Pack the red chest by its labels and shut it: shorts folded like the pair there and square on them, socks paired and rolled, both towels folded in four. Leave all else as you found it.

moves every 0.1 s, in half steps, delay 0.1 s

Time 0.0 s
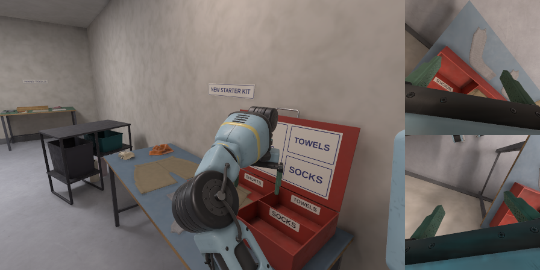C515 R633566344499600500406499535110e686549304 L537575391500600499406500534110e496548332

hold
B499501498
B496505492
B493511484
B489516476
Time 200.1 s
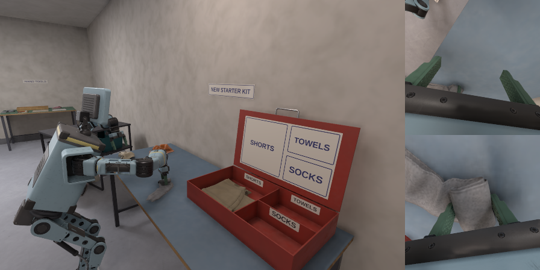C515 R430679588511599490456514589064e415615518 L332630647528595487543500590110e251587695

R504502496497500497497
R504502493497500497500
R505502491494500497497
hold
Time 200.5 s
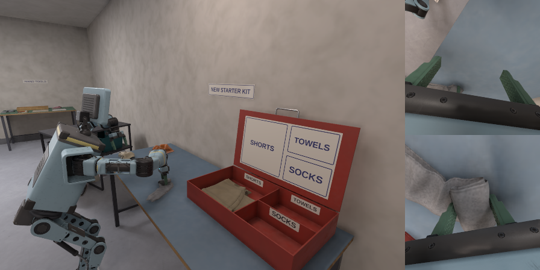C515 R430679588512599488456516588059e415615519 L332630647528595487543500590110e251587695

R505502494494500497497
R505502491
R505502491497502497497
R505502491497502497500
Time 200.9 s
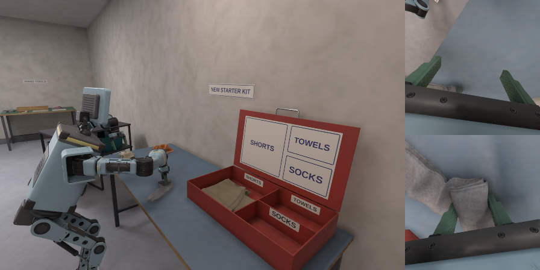C515 R431678586513598485456519588053e415615519 L332630647528595487543500590110e251587695

R505502494499500499497e501492499
R504502496
R503502497499500499497
hold
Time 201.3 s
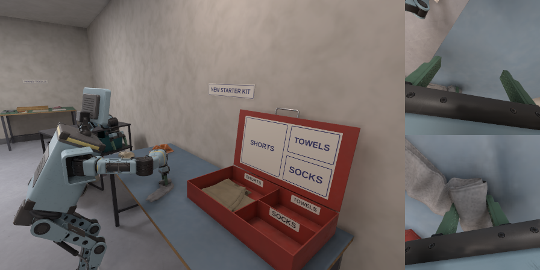C515 R431679585514598484456520588048e415614519 L332630647528595487543500590110e251588695

R500502500499500499497
hold
R500502500500500500497
hold
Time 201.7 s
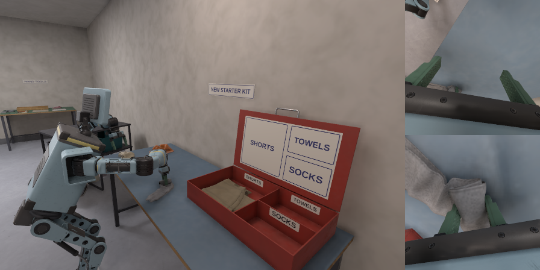C515 R432679585514598483457521588042e415614519 L332630647528595487543500590110e251588695

R500500500500500500497
hold
R501500501500500500497
hold
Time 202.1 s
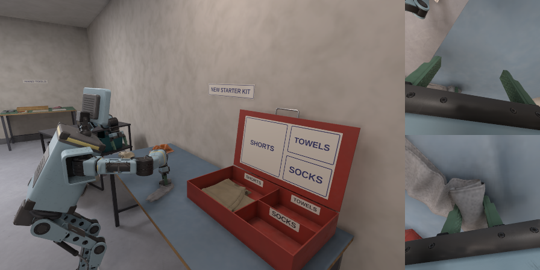C515 R432679585514598483457521588036e415614519 L332630647528595487543500590110e251588695

R500500500500500500497
hold
R500500500500500500497
hold
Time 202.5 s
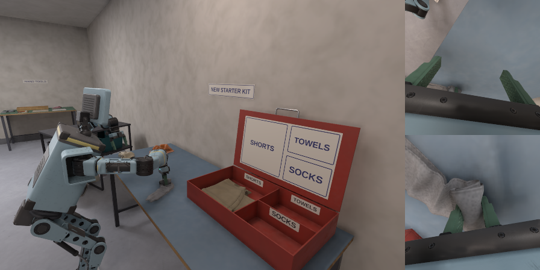C515 R432679585514598483457521588030e415614519 L332630647528595487543500590110e251588695

R500500500500500500497
hold
R500500500500500500497
hold
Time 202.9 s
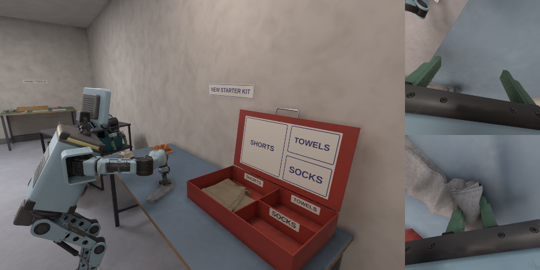C515 R432679585514598483457521588025e415614519 L332630647528595487543500590110e251588695

R500502500500500500497
hold
R500502500500500500497
hold
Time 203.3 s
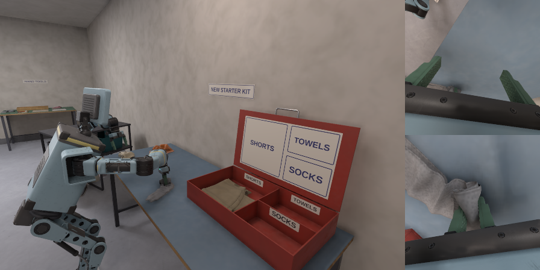C515 R432679585514598483457521588020e415614519 L332630647528595487543500590110e251588695

R500500500500500500497
hold
R500502500500500500497
hold
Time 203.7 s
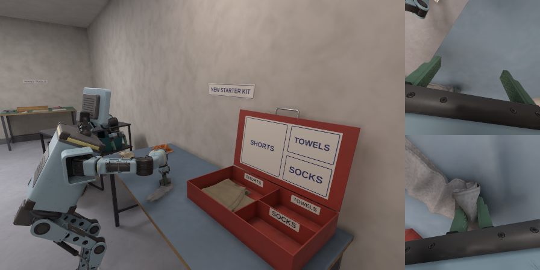C515 R432679585514598483457521588016e415614519 L332630647528595487543500590110e251588695

R500502500500500500497
hold
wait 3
R501496499510502504500
R500490500519504509500
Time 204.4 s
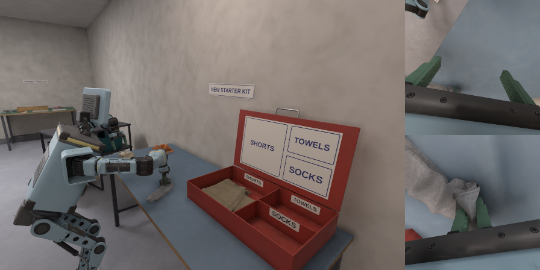C515 R431678585514598484457520588014e415614519 L332630647528595487543500590110e251588695

R500488500523504510500
R501488501523504510500
R500486500525504512500
R500486500525504512500
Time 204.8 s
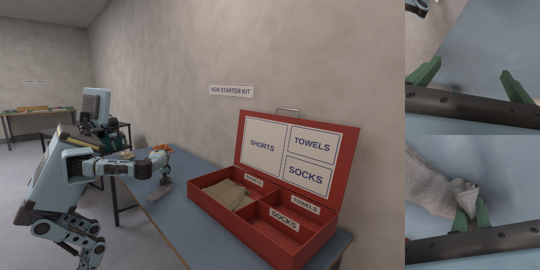C515 R432676585507600499458504591013e415615511 L332630647528595487543500590110e251588695

R500486500523504510500
R500488500523506510500
R500490500522508509497
R500492497523510508500
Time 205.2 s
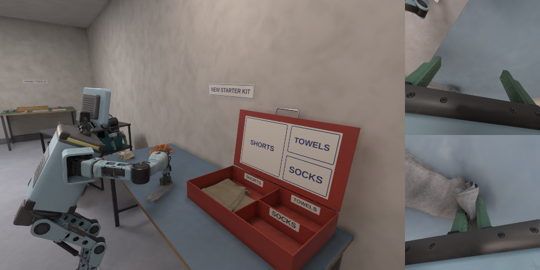C515 R432673585498598519463482591013e414616502 L332630647528595487543500590110e251588695

R501494496521510506500
R503494494521512506500
R501494496523512505500e488502457
R501494496523512505500
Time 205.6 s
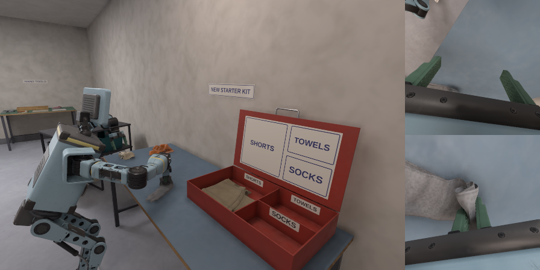C515 R432671584496594535472466590012e412618493 L332630647528595487543500590110e251588695

R500492494523512508500
R500492494523510508500
R501494496521510506500
R503494494521512506500
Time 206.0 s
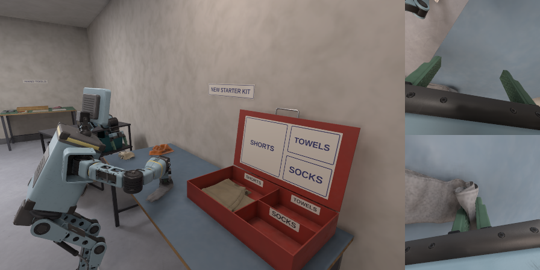C515 R432670583496586551481449584012e410619484 L332630647528595487543500590110e251588695

R501496490523514505500
R502500486523516502500
R501500484523518499500
R501500484523518499500
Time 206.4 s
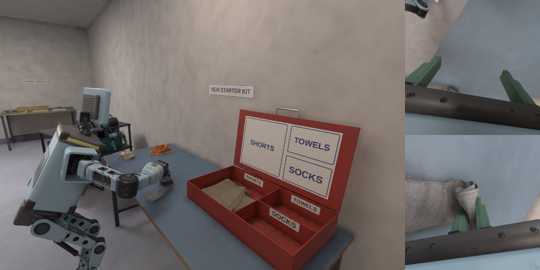C515 R433669581499578563490437577012e406621475 L332630647528595487543500590110e251588695

R501502484521516501500
R504502484521516501500
R504500484521518501500
R502500483521518501500
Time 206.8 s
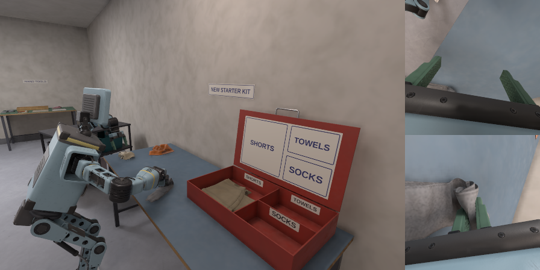C515 R433669577510565576500424565012e400621466 L332630647528595487543500590110e251588695

R502504483517518499500
R501508482510518498500
R499508483508518497500
R499508480510518498500
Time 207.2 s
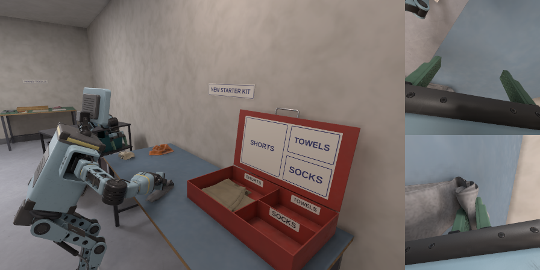C515 R434670573521556580508417556012e396620460 L332630647528595487543500590110e251588695

R499508480508518500500
R499506483508516500500
R501502490
R501500496501504499500
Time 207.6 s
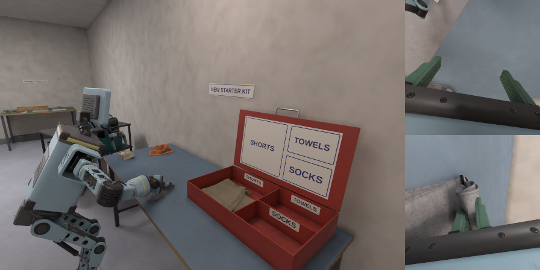C515 R433672569531550581513414549012e393620456 L332630647528595487543500590110e251588695

hold
R500500500500500500500
hold
hold
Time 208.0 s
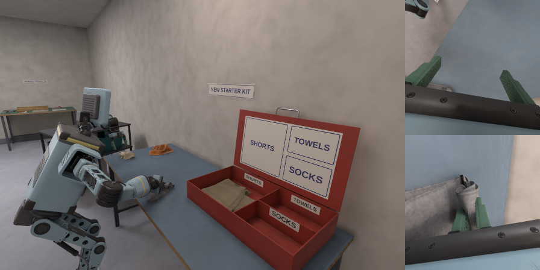C515 R433671569532550580513414549012e392620456 L332630647528595487543500590110e251588695

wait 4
R498502496500502500500
R497506492
R497508489499502501500
R497506489499504501500
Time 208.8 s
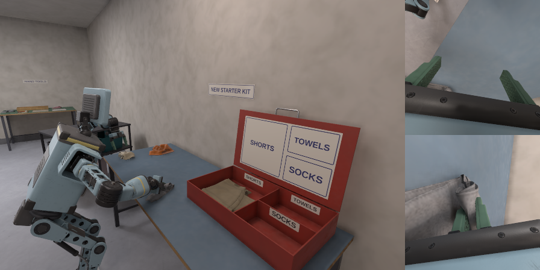C515 R433672568533550580513414549012e392620455 L332630647528595487543500590110e251588695

R495506487499504501500
R497506489
R498502493500502500500
hold
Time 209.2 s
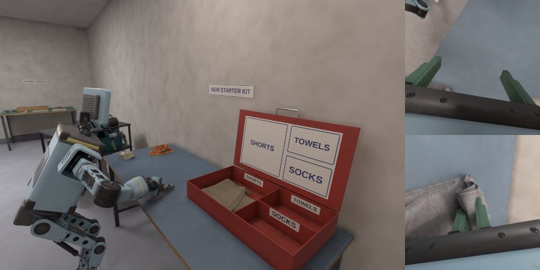C515 R432673565534551579515414549012e390619454 L332630647528595487543500590110e251588695

hold
hold
R500498503
R502496504500500500509
R502494504
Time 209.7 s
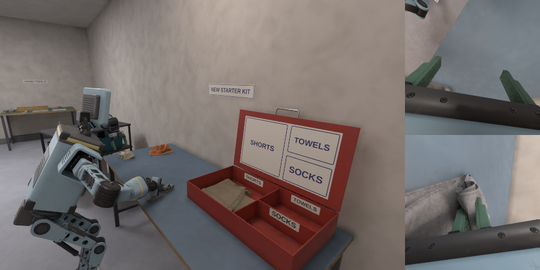C515 R432673565535551579515414549012e390619454 L332630647528595487543500590110e251588695

R500494503500500500512
R500494503
R501494501499500501500
R498496493493500502500
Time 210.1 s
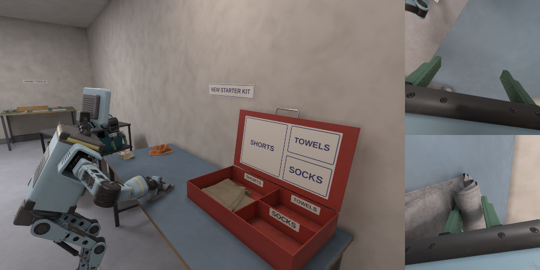C515 R432672566535551579515414549032e391619454 L332630647528595487543500590110e251588695

R494498480487500505500
R491500475485502508500
R489500476483502506500
R489500476485500505500
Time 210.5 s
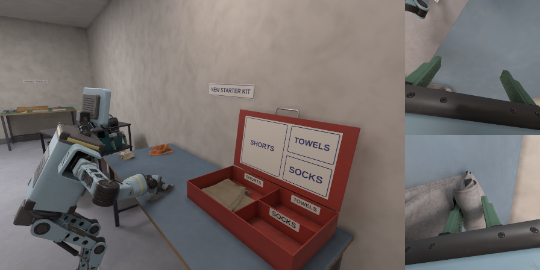C515 R431671563533559574519419556032e389616453 L332630647528595487543500590110e251588695

R491498478483500506503
R495492485478500509500
R497484494474500511504
R499482499471500511500
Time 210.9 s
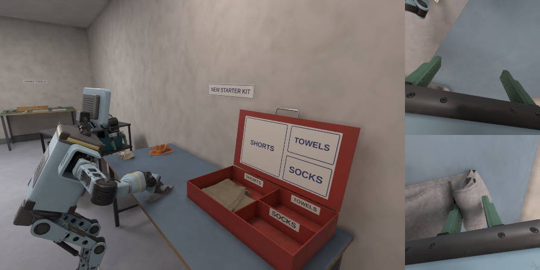C515 R430671558531568566522427565035e389615452 L332630647528595487543500590110e251588695

R499482499469502513503
R500480497469502513500e534502537
R500480497471502511503e534500540
R500480497471502511500
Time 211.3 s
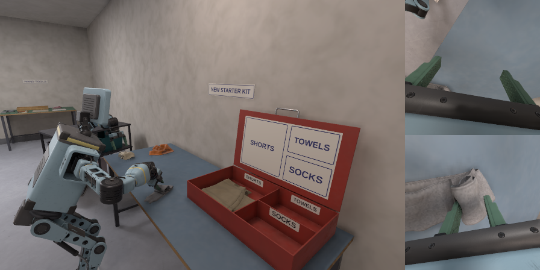C515 R429666558523585547530448580042e395616458 L332630647528595487543500590110e251588695

R499482499469500513507
R498480509471500511500
R496480519471502511507
R497480521471502511500
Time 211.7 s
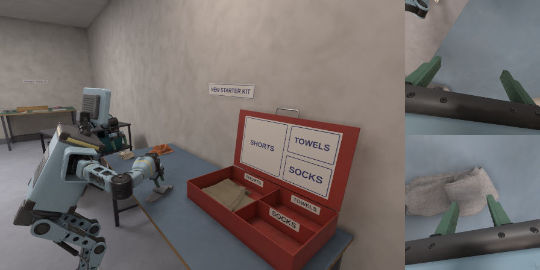C515 R429662558516595527534469589052e403617469 L332630647528595487543500590110e251588695

R497480521471502511507
R495482523471502511500
R497482521473500508500
R496490513485500505500
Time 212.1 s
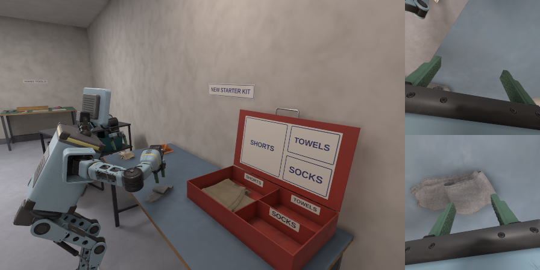C515 R428658563507600505537493592066e411616486 L332630647528595487543500590110e251588695

R499496504
hold
R501500499500500500500
hold
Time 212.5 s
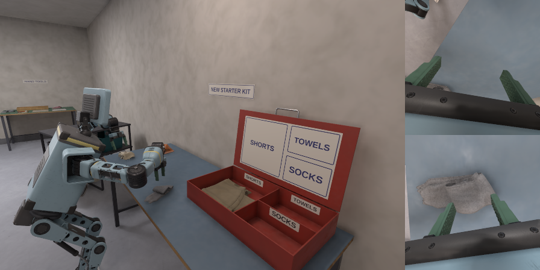C515 R427656565505600498537500593066e412616492 L332630647528595487543500590110e251588695

B500498500
B500494500
B500490500
B500485500
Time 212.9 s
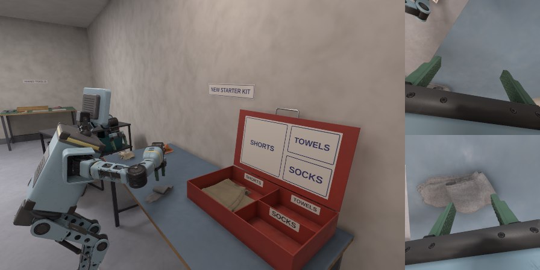C515 R428656564505600498537500593066e413616491 L332630646528595487543500590110e252588694

B500481500
B500478500
B500475499
B499472499
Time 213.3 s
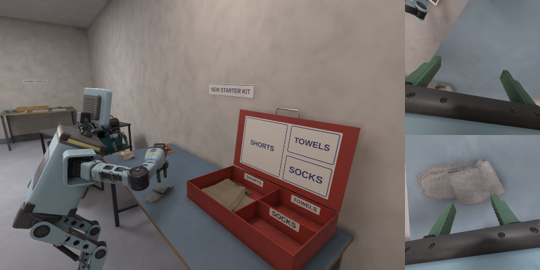C515 R433656557505600498537500593066e418616484 L337630640528595487543500590110e256588688

B499469500
B500467500
B500466499
B500464499
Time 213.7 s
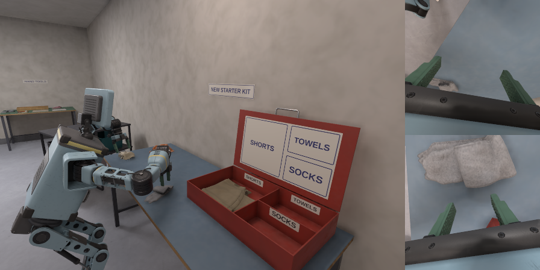C515 R439656548505600498538500593066e425616473 L343630630528595487543500590110e264588677

B500463500
B499463500
R500500500 B499463500
B500463499
